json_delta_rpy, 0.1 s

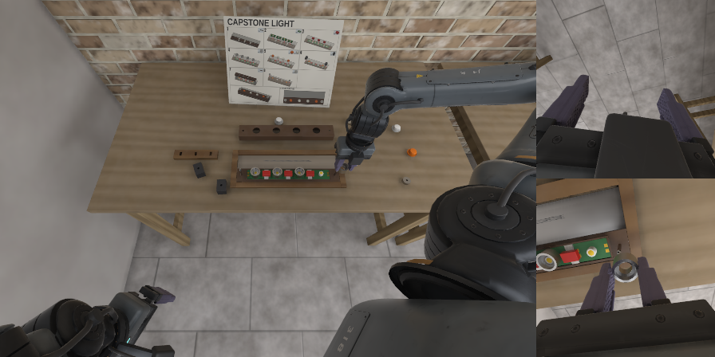R 237 -491 931, -1 0 -100, -79 -62 1, 33. L 340 120 1077, 0 0 -100, 20 -98 0, 94. Base. Head -52 63. Camera 199 -50 1568, 28 -36 -89, -79 -62 0

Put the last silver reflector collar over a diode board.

{"right": {"position": {"x": 15.1, "y": 8.5, "z": -8.3}, "grip": 0.00}}
